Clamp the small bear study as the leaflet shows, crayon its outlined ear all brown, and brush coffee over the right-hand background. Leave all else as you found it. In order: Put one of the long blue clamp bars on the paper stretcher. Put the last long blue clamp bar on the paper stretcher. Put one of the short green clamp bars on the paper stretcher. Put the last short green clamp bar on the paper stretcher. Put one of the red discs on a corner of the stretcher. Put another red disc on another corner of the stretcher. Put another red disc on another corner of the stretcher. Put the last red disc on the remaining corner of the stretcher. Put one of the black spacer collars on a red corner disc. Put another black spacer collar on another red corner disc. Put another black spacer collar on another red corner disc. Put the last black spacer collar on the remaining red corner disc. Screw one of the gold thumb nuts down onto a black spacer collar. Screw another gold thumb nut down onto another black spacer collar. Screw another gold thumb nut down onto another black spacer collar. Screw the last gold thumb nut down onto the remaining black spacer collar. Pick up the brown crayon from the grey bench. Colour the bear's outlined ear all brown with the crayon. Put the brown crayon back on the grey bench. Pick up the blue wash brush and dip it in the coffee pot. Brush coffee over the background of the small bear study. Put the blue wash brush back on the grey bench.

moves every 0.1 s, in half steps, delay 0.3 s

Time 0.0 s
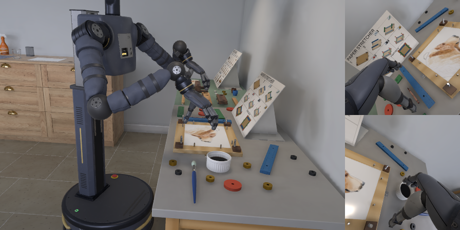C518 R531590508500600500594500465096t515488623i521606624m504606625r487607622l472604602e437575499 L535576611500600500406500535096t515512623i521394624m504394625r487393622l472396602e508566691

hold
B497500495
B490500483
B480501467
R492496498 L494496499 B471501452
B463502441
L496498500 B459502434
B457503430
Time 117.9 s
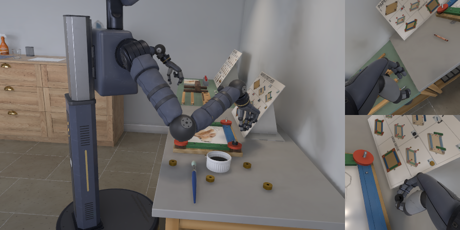C518 R585606550501600500575500566015t515529625i524560626m506559625r490542556l478542551e514586482 L508587688500600500401500516034t515478624i524429625m507429625r490460566l478461560e408556701

R485490612502456501500t501512497
R495502590502464501500t501513497
R503516562500474500500
R505514531501488498500
R501506510503496499500
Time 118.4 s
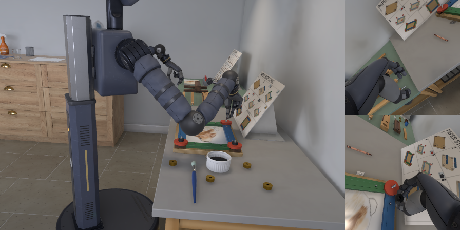C518 R574601579500600500543500590015t515529625i524560626m506559625r490543556l478542551e524586499 L508587688500600500401500516034t515478624i524429625m507429625r490460566l478461560e408556701

Rt501511497m500496498
Rt501509497i499494498
hold
R501502498
R503504499t501510498m500497499
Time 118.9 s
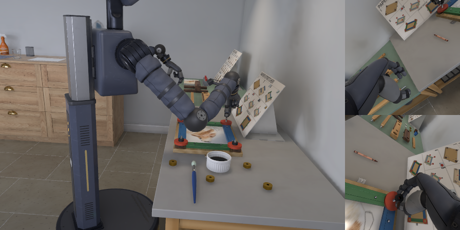C518 R575604588500600500532500595015t515529625i524560626m506559625r490543556l478542551e526586505 L508587688500600500401500516034t515478624i524429625m507429625r490460566l478461560e408556701

R503510499
R500516500
hold
R500504500
hold
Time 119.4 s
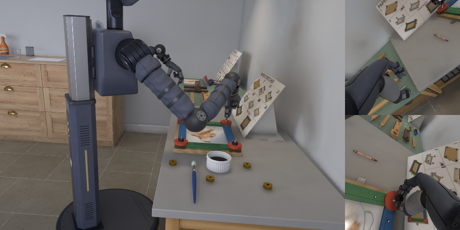C518 R575604588500600500532500595016t515528625i524560626m506559625r490543556l478542551e526586505 L508587688500600500401500516034t515478624i524429625m507429625r490460566l478461560e408556701

hold
R498516499t501508498i499496499
R498528499t500503500i500498500m500499500
R500522500t500499500i500501500m500501500
Rt500498500i500502500m500502500
R500500500t500497500i500503500m500503500
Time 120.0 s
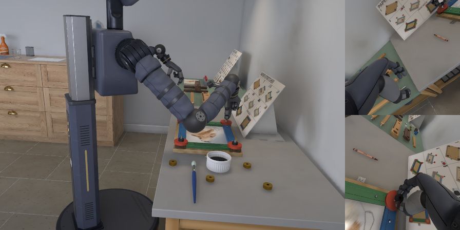C518 R575607588500600500532500595016t515528625i524560626m507559625r490543556l478542551e525587505 L508587688500600500401500516034t515478624i524429625m507429625r490460566l478461560e408556701

Rt500496500i500504500m500504500
Rt500491500i500511500m500512500r500500503l500500502
Rt500495500r500500504l500499503
Rr500499504l501497504
Rr500498506l501498505
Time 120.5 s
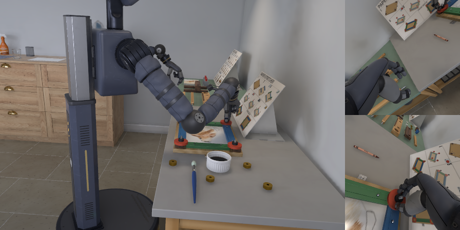C518 R575610588500600500532500595023t514525625i524564626m507563625r490543556l478542551e524588505 L508587688500600500401500516034t515478624i524429625m507429625r490460566l478461560e408556701

Rt501503500i499498500m500499500l500500503
R500492500r500498503l500500503
R500480500r500500502
R499462483500504500500t500501499r500500502
R500444458500508500500l501500501
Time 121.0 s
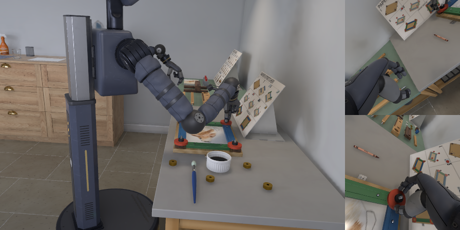C518 R575610588500600500532500595038t514520625i524573626m507573625r490541563l479539557e524588505 L508587688500600500401500516034t515478624i524429625m507429625r490460566l478461560e408556701

R499438432499510502500
R498440413499512502500l500500501
R497446403500514500500e484480432
R497452400500514500500
R497462412499512502500
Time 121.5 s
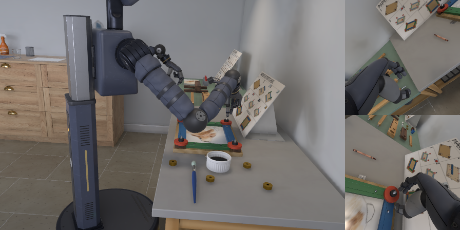C518 R575599580500600500537500593033t515523624i523571626m507572625r490541566l479539559e526584499 L508587688500600500401500516034t515478624i524429625m507429625r490460566l478461560e408556701

R499470432499510502500
R500482458
R500494481497502501500
hold
R501500503500500500500
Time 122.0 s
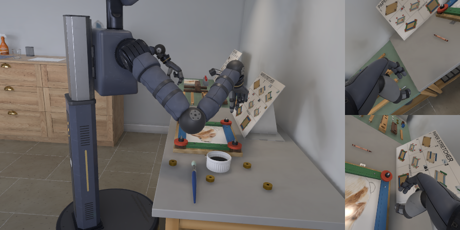C518 R574587556500600500547500588033t515523624i523571626m507572625r490541566l478539560e521578482 L508587688500600500401500516034t515478624i524429625m507429625r490460566l478461560e408556701

hold
R500500500 B500500497
B500500489
B500500478
L501500498 B500500467
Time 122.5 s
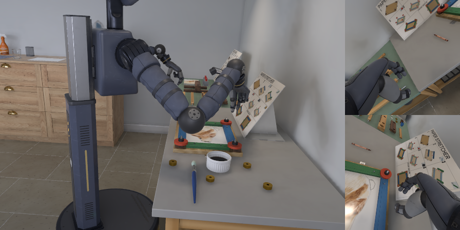C518 R574586554500600500548500588033t515523624i523571626m507572625r490541566l478539560e520578480 L508587688500600500401500516034t515478624i524429625m507429625r490460566l478461560e408556701

R500500496 L502500497 B500500456
B500500447
R499500497500502500500 B500500439
L501498498 B500500433
B500500427
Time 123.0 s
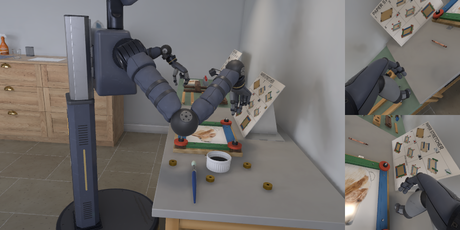C518 R573586540500600500556500583033t515523624i523571626m507572625r490541566l478539560e512578472 L520587680500600500403500525034t515478624i524429625m507429625r490460566l478461560e421556702

B500500423
B500500421
R498500499 B500500421
B500500421
B499500423
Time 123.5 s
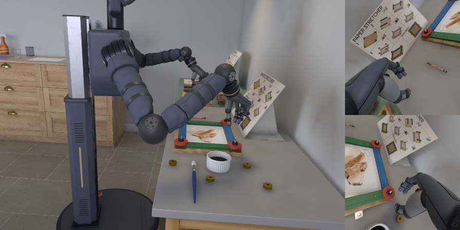C518 R562586503500600500576501565033t515523624i523571626m507572625r490541566l478539560e485578453 L546587652500600500413500549034t515478624i524429625m507429625r490460566l478461560e456556699

B499500428
B500500434
B500500440
R502500501 B500500448
B500500458
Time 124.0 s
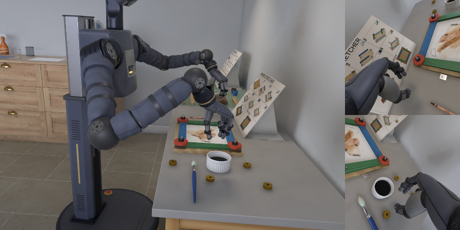C518 R538587467500600500591500540033t515523624i523571626m507572625r490541566l478539560e450578441 L566587615500600500430500572034t515478624i524429625m507429625r490460566l478461560e493556685

R501498503 L499500502 B500500468
B500500478
L500500504 B500500489
R503500502500498500500
hold
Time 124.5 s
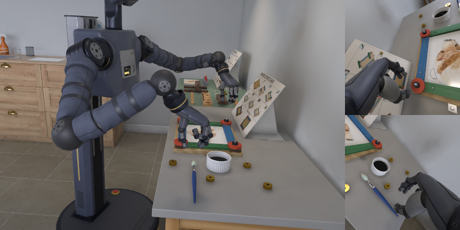C518 R519586449500600500597500523033t515523624i523571626m507572625r490541566l478539560e428578439 L573587588500600500444500583034t515478624i524429625m507429625r490460566l478461560e514556671

hold
hold
hold
Rt500498501i500503500m500498499
Rt500489502i499513502m499486491
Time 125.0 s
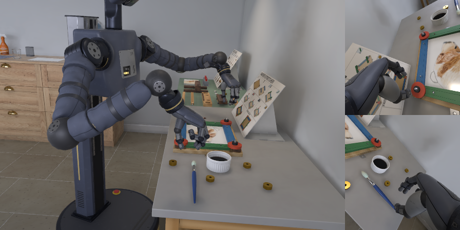C518 R517586447500600500598500522033t515523624i523571626m507572625r490541566l478539560e426578439 L573587586500600500446500584034t515478624i524429625m507429625r490460566l478461560e516556669

Rt500477502i496524501m498475475
Rt500472499i495528498m499478462
Rt500476497i494521496m499487465
Rm501496476
Ri497504498m501497491
Rm501500494
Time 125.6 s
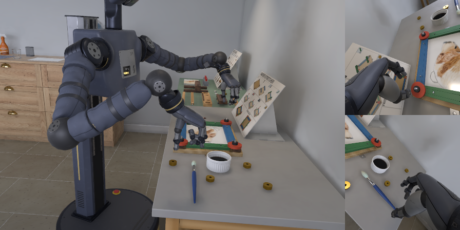C518 R517586447500600500598500522049t515506627i521590628m506551607r490541566l478539560e426578439 L573587586500600500446500584034t515478624i524429625m507429625r490460566l478461560e516556669

R502500501t500501500i499498500
R525508501500504500500t500510502i499493501
R562520502500508500500t500516501i499489500
R596528503500512500500t500515501
R615534506500514500500t500511500
